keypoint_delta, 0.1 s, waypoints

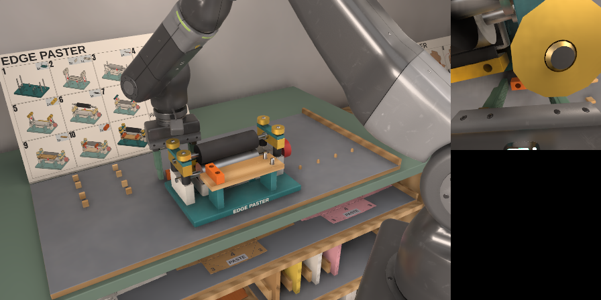R -126 470 780, 0 100 0, -94 0 -34, 64. Base. Camera 1319, -2 48 88, 100 4 0

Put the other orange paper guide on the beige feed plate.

R500500500463500486537500514 B500500500
